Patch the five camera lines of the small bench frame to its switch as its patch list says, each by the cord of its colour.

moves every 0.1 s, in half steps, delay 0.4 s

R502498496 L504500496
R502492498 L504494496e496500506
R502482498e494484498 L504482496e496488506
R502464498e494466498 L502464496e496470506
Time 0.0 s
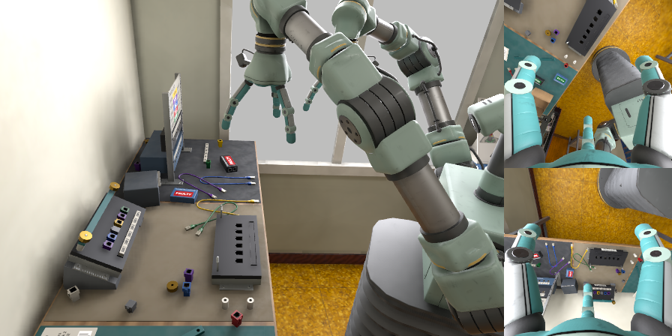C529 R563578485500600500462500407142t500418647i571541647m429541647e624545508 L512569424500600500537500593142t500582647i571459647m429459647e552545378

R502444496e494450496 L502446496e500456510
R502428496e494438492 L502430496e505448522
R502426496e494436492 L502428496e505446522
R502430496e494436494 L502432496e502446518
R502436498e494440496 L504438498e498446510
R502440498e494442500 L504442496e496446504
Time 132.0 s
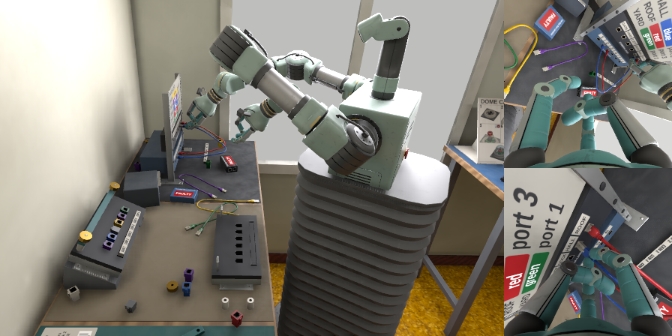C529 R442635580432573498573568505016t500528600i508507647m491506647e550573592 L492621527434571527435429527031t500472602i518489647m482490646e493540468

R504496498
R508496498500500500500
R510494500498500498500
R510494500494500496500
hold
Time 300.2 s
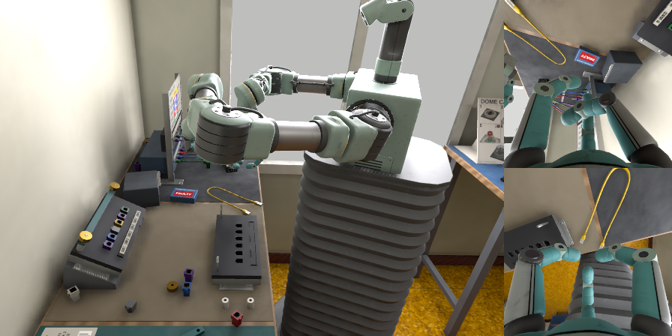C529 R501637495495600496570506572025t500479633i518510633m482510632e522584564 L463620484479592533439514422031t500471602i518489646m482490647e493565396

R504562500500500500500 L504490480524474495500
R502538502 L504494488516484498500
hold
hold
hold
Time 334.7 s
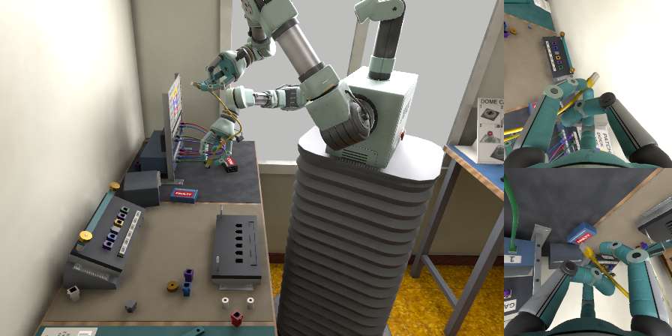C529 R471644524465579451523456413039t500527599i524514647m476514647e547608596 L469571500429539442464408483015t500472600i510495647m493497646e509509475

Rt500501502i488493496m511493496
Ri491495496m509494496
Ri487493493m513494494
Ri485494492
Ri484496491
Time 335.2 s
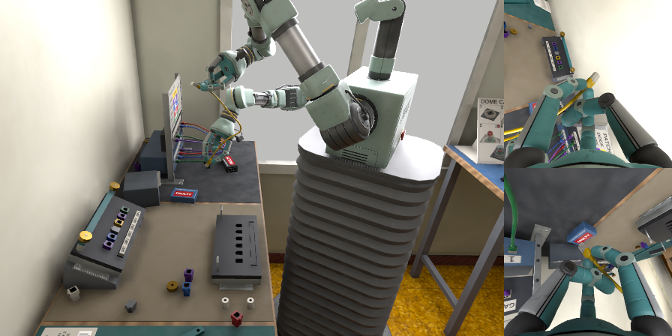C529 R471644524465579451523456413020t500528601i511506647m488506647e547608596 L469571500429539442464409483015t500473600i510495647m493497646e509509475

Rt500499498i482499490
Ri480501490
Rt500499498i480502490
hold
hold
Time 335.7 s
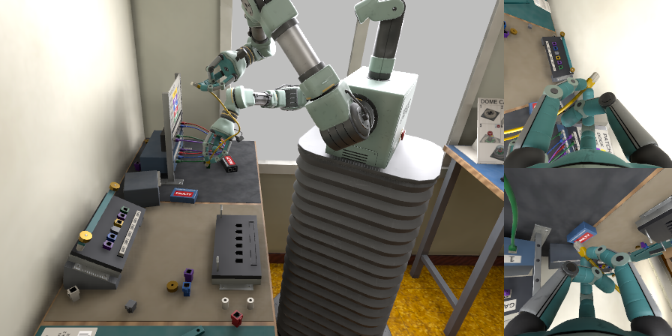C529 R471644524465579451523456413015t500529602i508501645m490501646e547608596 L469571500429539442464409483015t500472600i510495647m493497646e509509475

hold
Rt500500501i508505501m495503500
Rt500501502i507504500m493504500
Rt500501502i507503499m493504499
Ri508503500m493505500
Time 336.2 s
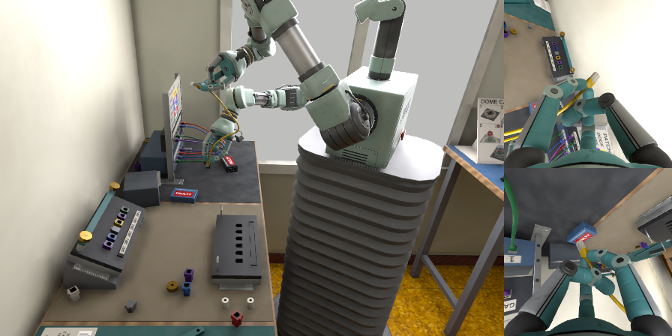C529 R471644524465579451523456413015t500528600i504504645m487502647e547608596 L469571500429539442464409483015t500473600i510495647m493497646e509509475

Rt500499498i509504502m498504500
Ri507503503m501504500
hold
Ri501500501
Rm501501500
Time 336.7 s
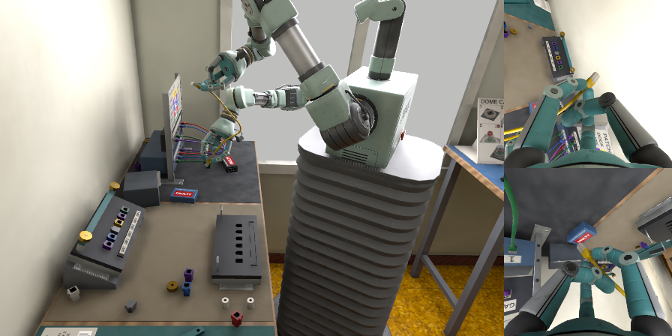C529 R471644524465579451523456413027t500529602i513509644m479507647e547608596 L469571500429539442464409483015t500472600i510495647m493497646e509509475

Rt500500501
hold
Rt500501502
Rt500501502
hold
hold
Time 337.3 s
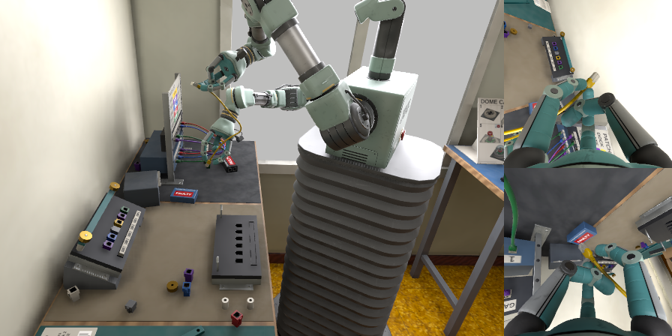C529 R471644524465579451523456413030t500527600i518511647m481510647e547608596 L469571500429539442464409483015t500473600i510495647m493497646e509509475

R502498500498498502500
R504498502498498504500
hold
hold
R502496500
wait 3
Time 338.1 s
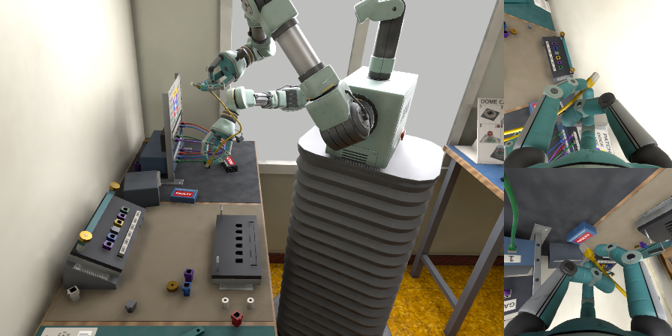C529 R472644524464579450524456414031t500528602i518511647m481511647e548609596 L468571500429539442464409483015t500473600i510495647m493497646e509509475

Ri492495500m508496500
Rm509495500
Ri491495499m509495499
Ri490494497m510494497
Ri489493495m512494495
Ri489494495m512495495
Ri490498496
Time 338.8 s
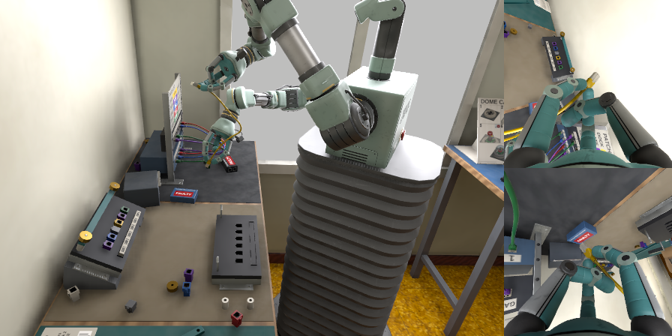C529 R471644524464578450524456414022t500528602i512507647m488507647e548609596 L469571500429539442464409483015t500472600i510495647m493497646e509509475

Rt500500498m510499496
Rt500499498i490500496
hold
hold
R500488510504496500500 L502504500500506498500
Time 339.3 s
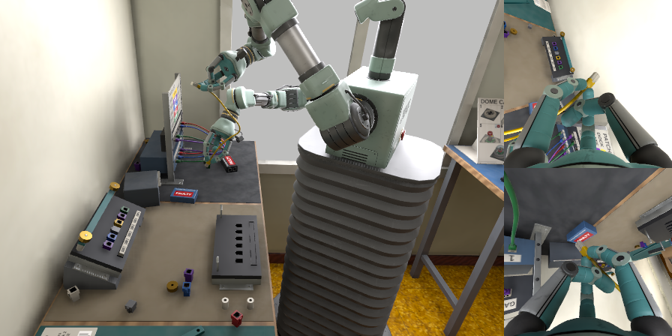C529 R471644524464578450524456414015t500528602i510502647m491502647e548609596 L469571500429539442464409483015t500473600i510495647m493497646e509509475

R496478520510490500500 L500512500500512498500
R491462538520482502500 L498526498500520496500
R487452552528476501500 L496536498500526494500
R483444562534470503500 L494542496500532494500
R484440568536468503500 L494546498500536492500
R484440570538466505500 L494548498500538492500
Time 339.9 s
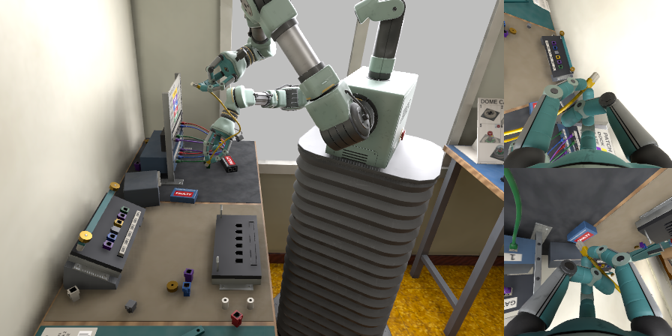C529 R471643525465579450525457413015t500528600i509502647m491502647e547607597 L468572500428540444463409483015t500472600i510495647m493497646e508509474

R484442570538466505500 L494550500502538492500
R484446570538466507500 L494548504502538492500e435564456
R484448572538466509500 L492548510502536492500e433572460
R486452572538466511500 L492548518500536492500
R486456572538466513500 L491548530500536494500
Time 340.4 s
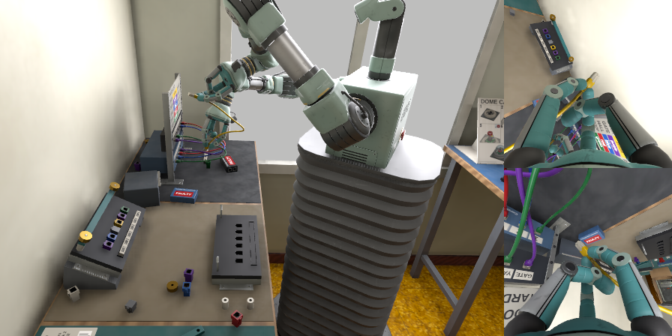C529 R468634537471588462542475413015t500527600i509502647m491502647e544594597 L467580500419543459456410492015t500473600i510495647m493497646e500515468

R486462572536466515500 L491546550502536494500
R486466574536466517500 L492546570502534494500
R486472574534466519500 L490544586502534494500
R486476574534466519500 L490544594502534494500e450610519
R486482574533466521500 L490542596502534494500e454616519
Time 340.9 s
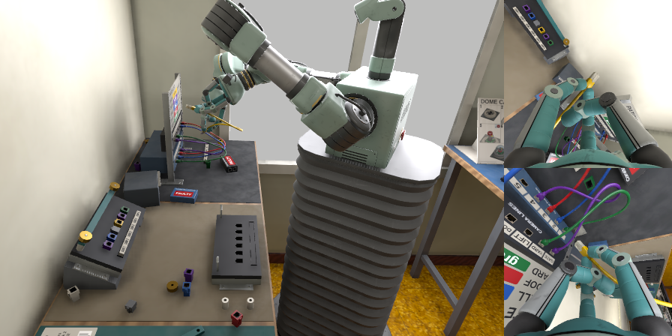C529 R465625551473594478562500422015t500527600i509502647m491502647e542583597 L464590503414548480451413503015t500472600i510495647m493497646e489527461

R488486574531466523500 L490542596502534494500e458624519
R488492574531468525500 L488542596502534494500e464626519
R488496572529468525500 L490542596502534494500e470628519
R488502574529468527500 L490544596500534494500e476628519
R486506572527466527500 L490544596500534494500e484620520
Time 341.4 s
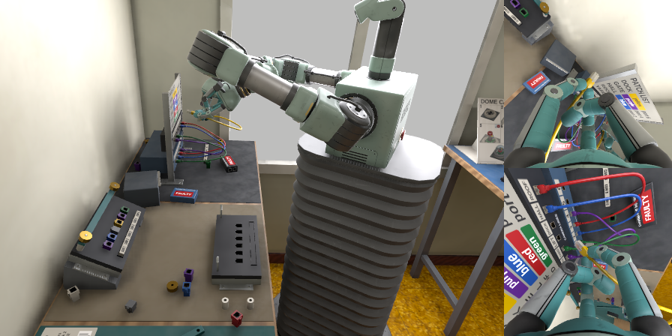C529 R461620566465593493577525441015t500527600i509503647m491502647e544581600 L462599519414552500449415514015t500473600i510495647m493497646e480544463

R488510574527466529500 L490544596500534494500
R486512574525466531500 L490542596500534494500
R488516574523466531500 L490540594500534494500
R486520574521466534500 L490538588500532496500
R486532572521466534500 L492532578500528496500
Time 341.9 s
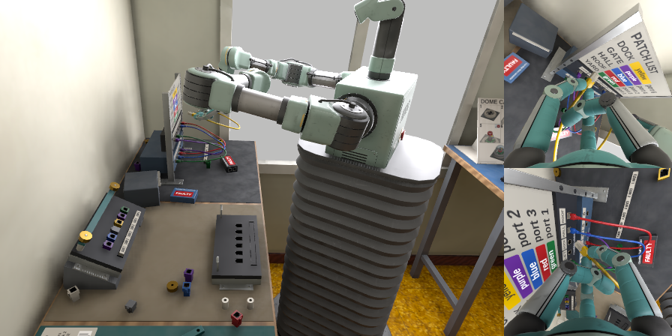C529 R457619580450587501581547465015t500527600i509503647m491502647e550586606 L459608539419555518449417525015t500472600i510494647m493497646e474566467

R482546566519470532500 L494528564500524496500
R481566548515476524500 L495518548500518498500
R479580531 L499514534502514498500
R478586513504492508500 L500506520
R478588503
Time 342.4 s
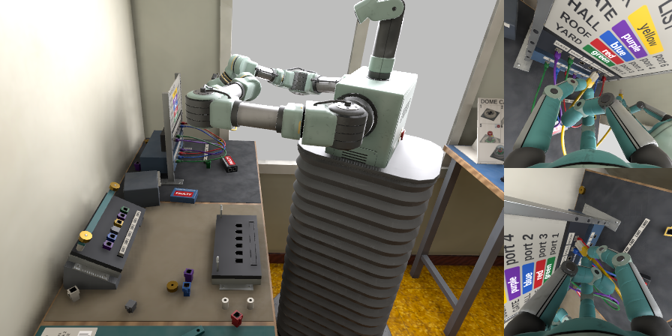C529 R453623595433574499574567491015t500527600i509503647m491502647e559597613 L457617557426559533452420536015t500473600i510494647m493497646e474580472

R478584497
R480582494
R482572484
R483562472
R489544456
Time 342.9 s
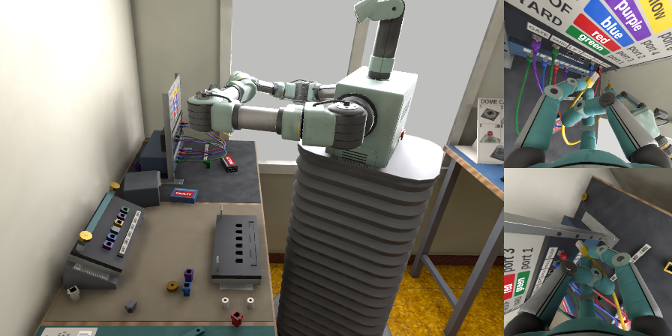C529 R449637602426567496567574503015t500527600i509503647m491502647e562608612 L456620564430560540454420539015t500472600i510494647m493497646e475583474

R495528442
R501518438
R503516438
R503522454
R503526472
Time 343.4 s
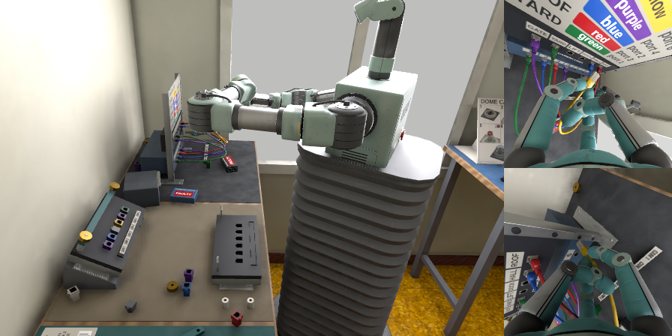C529 R445652599426567496567574503015t500527600i509503647m491502647e559614606 L456620565431560540454420539015t500473600i510494647m493497646e475583474

R502522486
hold
R502504498
hold
hold
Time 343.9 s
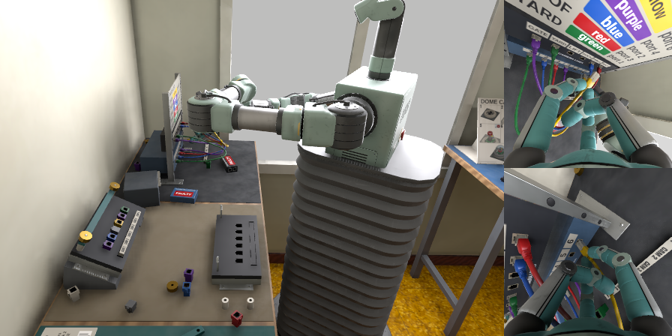C529 R444656589426567496567574503015t500527600i509503647m491502647e558618603 L456620564431560540454420539015t500472600i510494647m493497646e475583474

hold
hold
hold
L502498496
hold
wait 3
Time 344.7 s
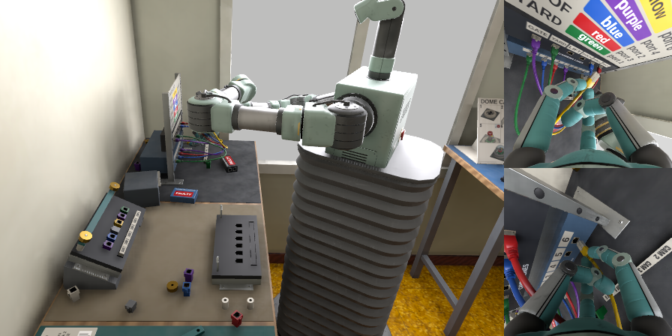C529 R444658589426567496567574503015t500527600i509503647m491502647e558619602 L456620564431560540454420539015t500472600i510494647m493497646e475583474

R502498496504498504500
R500498496506496508500
R498498496506496510500
R496498496504496510500
hold
R498496498502498504500
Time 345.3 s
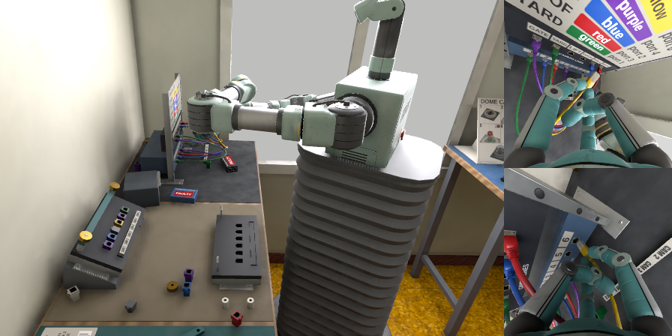C529 R444658589426567496567575504015t500527600i509503647m491502647e558619602 L456620564431560540454420539015t500473600i510494647m493497646e475583474

hold
hold
hold
hold
hold
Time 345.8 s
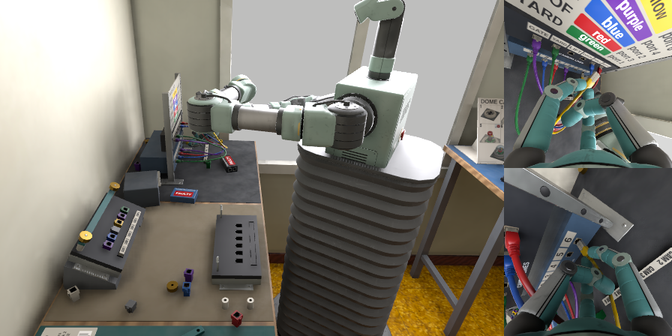C529 R443658588422563496563578507015t500527600i509503647m491502647e559621602 L456620564431560540454420539015t500472600i510494647m493497646e475583474

R500498498500500502500
R496498498
R494498496
R492498496
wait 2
R500496498
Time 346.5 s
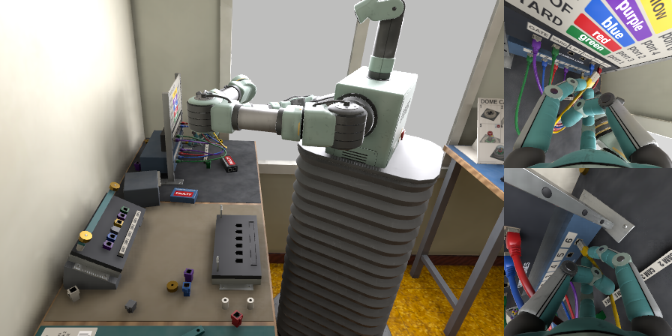C529 R443658588422562496562578508015t500527600i509503647m491502647e559621602 L456620564431560540454420539015t500472600i510494647m493497646e475583474

hold
hold
R496494498500498500500
R492492498
R492492498
R494492498
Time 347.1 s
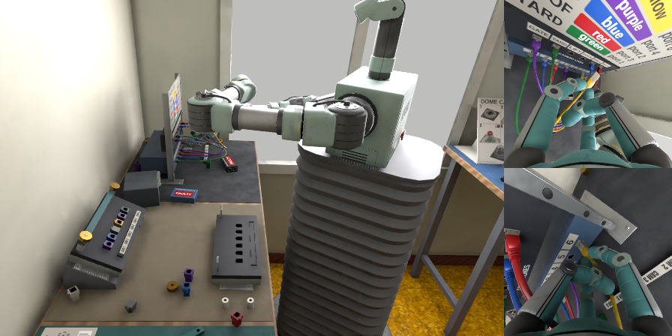C529 R442658588422562496562578508015t500527601i509503647m491502647e558620601 L456620564431560540454420539015t500473600i510494647m493497646e475583474

hold
hold
hold
R492494494498502500500
R490492494498504502500
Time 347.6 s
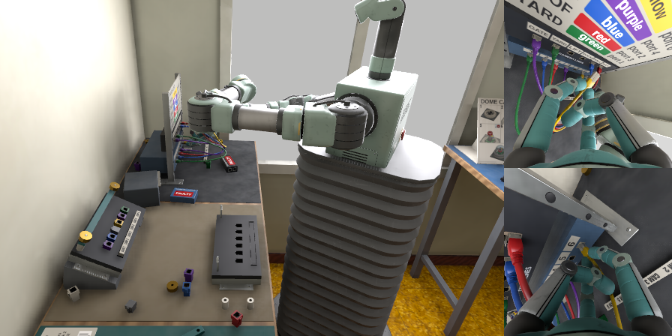C529 R441658589422562495562578508015t500528600i509504647m491503647e557620601 L456620564431559540454420539015t500472600i510494647m493497646e475583474

R488492494t500501502
R492492494t500500499
Ri491496495m510496495
R496494496500500500500 L500498496
hold
R498494496
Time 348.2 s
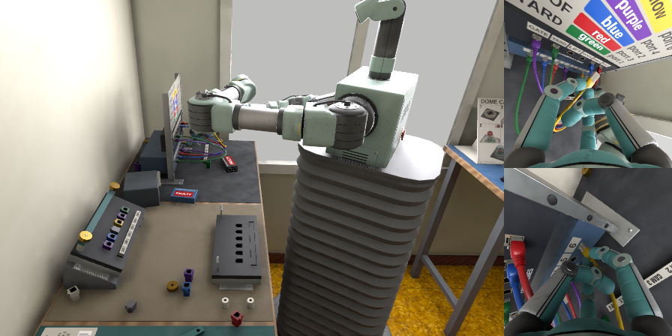C529 R440658588422562495562578507016t500528601i509505647m491505647e556619600 L456620564430559540454420539015t500473600i510494647m493497646e475583474

hold
hold
R494494496500500502500
R492494496
hold
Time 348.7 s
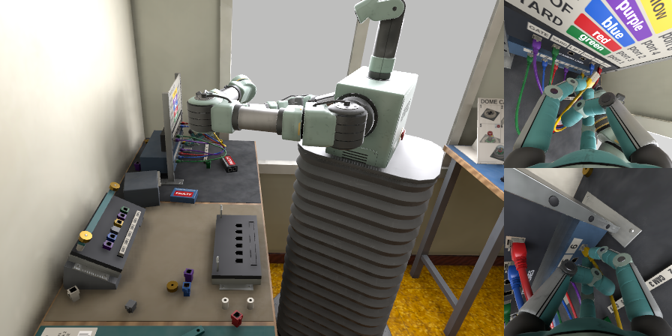C529 R440658588422562495562578507016t500528599i509505647m490504647e556619600 L456620564431560540454420539015t500472600i510494647m493497646e475583473

R494494496500500502500
hold
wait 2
R502498496
R508500498
R510500498
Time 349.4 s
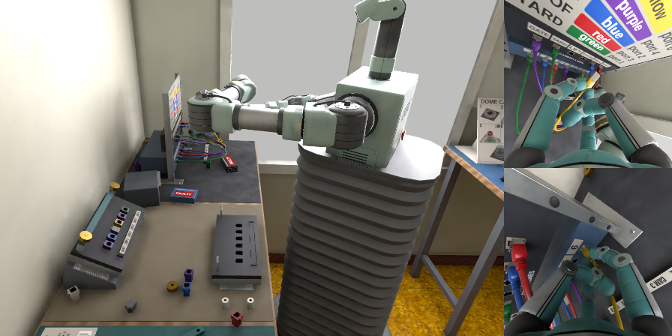C529 R439658588421561495561579507016t500527599i509505647m491505647e556619599 L456620564430559540454420539015t500472600i510494647m493497646e475583473

hold
hold
hold
hold
Rt500500499i507504499m493504499
Rm493504500
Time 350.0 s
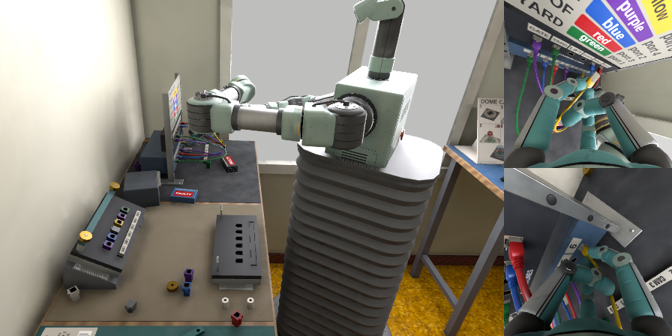C529 R440658588421561495561579506015t500527600i509503646m491503647e557620600 L455620564431560540454420539015t500473600i510494647m493497646e475584473

Ri507505499m493505499
Rt500500501i508506500m492506500
Ri504504501m495504500
Rt500501502m498503501
Rt500501502i500501501
Rt500501503i499500501
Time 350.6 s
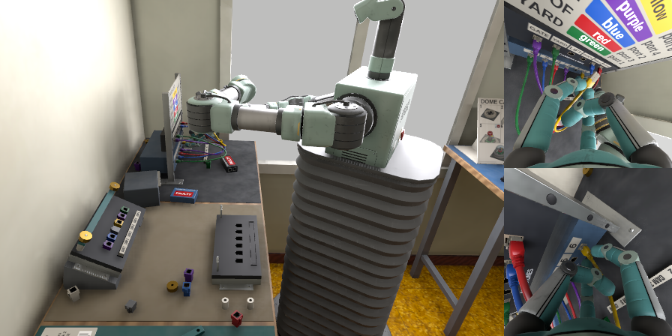C529 R440658588421561495561579506023t500527599i515507645m485506646e557620600 L456620564431560540454420539015t500472600i510494647m493497646e475583473

hold
Rt500500501
hold
hold
R514488498
R526478499
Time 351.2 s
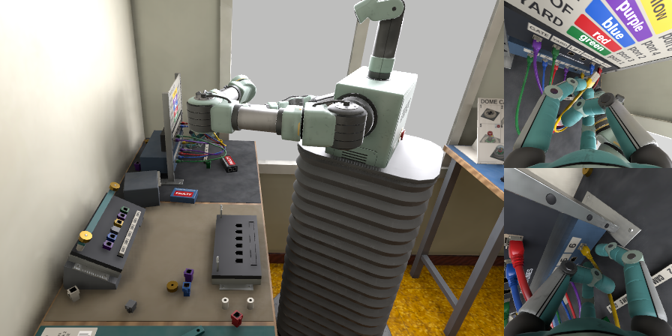C529 R440658588421561495561579507031t500529602i519510647m482510647e557620600 L456620564431560540454420539015t500473600i510494647m493497646e475583473

R544466501
R558454503
R566442504500502500500
R566430506500504500500e541490543
R552414513500510498500e525476535
R536400517500516496500e507464526
R519386524500522494500 L502496498
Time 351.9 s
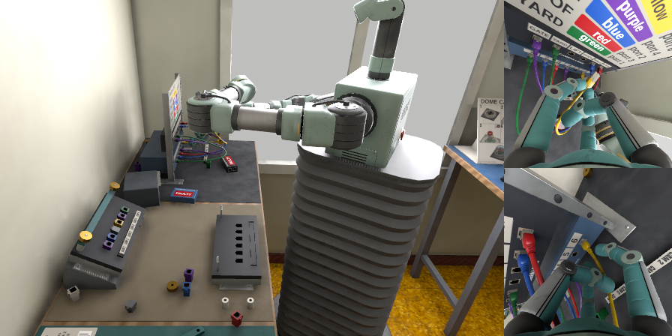C529 R445654589421561495561579507031t500528603i518510647m482510647e561620604 L456620564431560540454420539015t500472600i510494647m493497646e475583473

R505378526498526494500 L502496498498498500500
R497374530498530494500 L504500502496492496500
R495372530498530494500 L506504508494482492500
R493372530498530494500 L508508516494472486500
R495372532498530494500 L511510522492462482500
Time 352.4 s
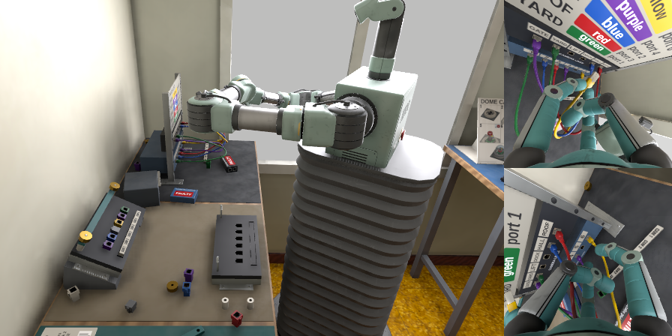C529 R454639592422562501562578502031t500528603i518510647m482511647e566615612 L456620564431560540454420539015t500473600i510494647m493497646e475583473

R495374532498532494500 L511512526490458480500
R495372532498532494500 L511514526489456478500
R493372530498532494500 L509518524489456478500
R493372530498530494500 L505520524489456478500
R493374528498530494500 L495528522490456480500
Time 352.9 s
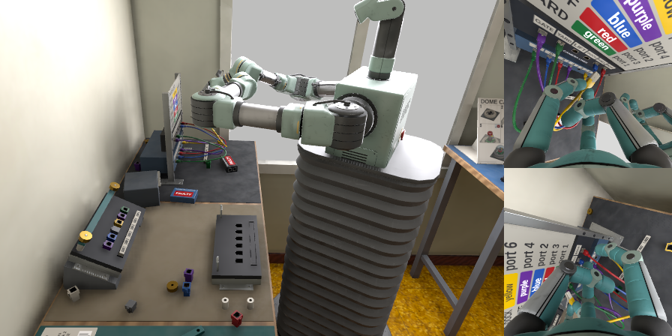C529 R453615598426565514564576489031t500528603i518510647m482511647e559600612 L456622566430565530445424536015t500472600i510494647m493497646e477582481

R495378528498530496500 L480536518490460482500
R495388526498526496500 L466546511494472486500
R497402522498524496500 L452550503496484492500
R498424516498518498500 L448540497
R498444508498514498500 L452526495
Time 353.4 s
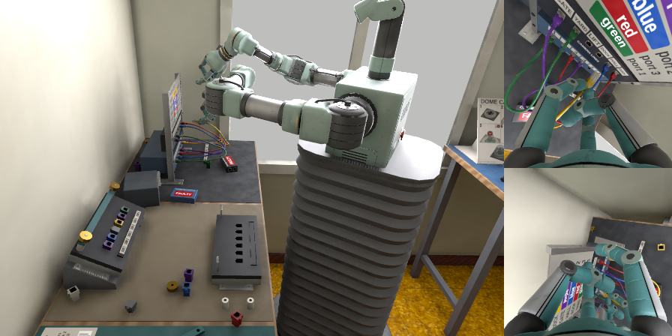C529 R451592605433569528563573474031t500528603i518510647m482511647e552581609 L457626570435576505427436522015t500473600i510494647m493497646e485579498

R500466502 L468510495
R502480500500504500500 L484502494
hold
hold
hold
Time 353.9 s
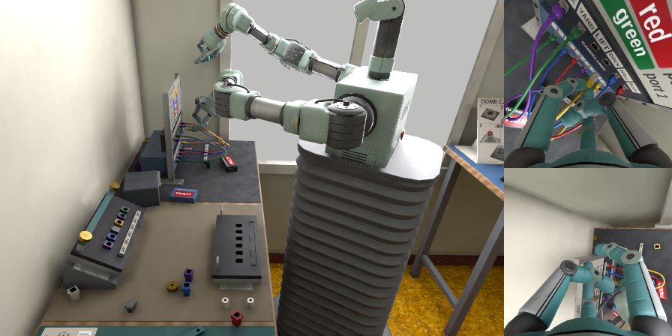C529 R450574610439571536560571463031t500528603i518510647m482511647e547567602 L449635572440580494420441514015t500472600i510494647m493497646e490584505

hold
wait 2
L502496496
R502498496
hold
hold
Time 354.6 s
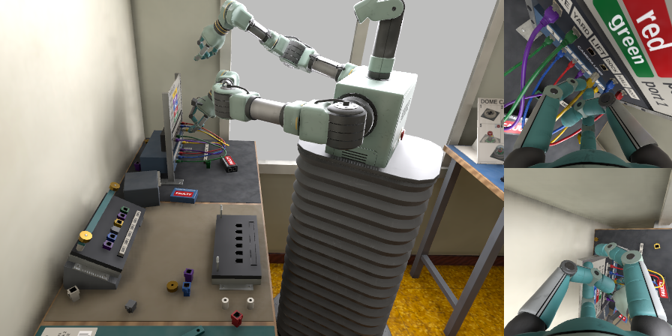C529 R450572611440571537560571462031t500528603i518510647m482511647e546565601 L446635572440579494421441514015t500472600i510494647m493497646e490585505

L496494496500498504500
L492492496500496506500
L486492496500496508500
R504496496 L486494496
L490496496
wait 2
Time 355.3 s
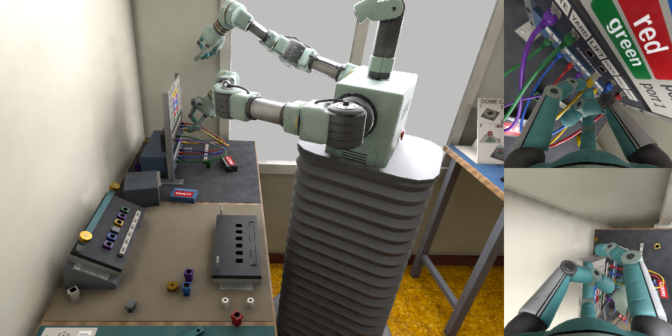C529 R450572611440571537560571462031t500528603i518510647m482511647e546565601 L445635572438578493422439514015t500473600i510494647m493497646e490585505

L502496496
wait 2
L500496496
L496496496500498500500
L494496496
L494496496
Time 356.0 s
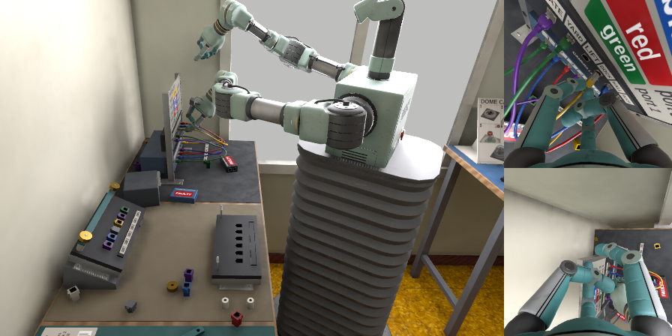C529 R450572611440571537560571462031t500528603i518510647m482511647e546565601 L443635572437577493423438513015t500473600i510494647m493497646e490585506

hold
hold
hold
Lt500499501
hold
